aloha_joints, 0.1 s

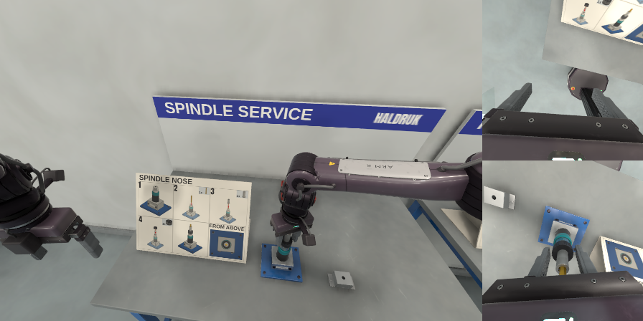R joints 99 37 -112 102 -72 3 141, 467 -157 154, 0 0 -100, -23 97 0, 45. L joints 0 131 0 127 -62 31 135, 362 363 314, 0 0 -100, 0 -100 0, 110. Torso joints 844. Base. Camera 142 -2 719, 80 -3 -60, -3 -100 0
[-0.002, 2.282, -0.001, 2.216, -1.088, 0.547, 2.355, 1.00, 1.722, 0.645, -1.954, 1.785, -1.258, 0.052, 2.461, 0.41, 0.844, 0.000, 0.000, 0.000]

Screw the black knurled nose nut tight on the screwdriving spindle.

[0.003, 2.283, -0.001, 2.216, -1.091, 0.551, 2.354, 1.00, 1.771, 0.632, -2.013, 1.796, -1.219, 0.082, 2.095, 0.41, 0.842, 0.000, 0.000, 0.000]
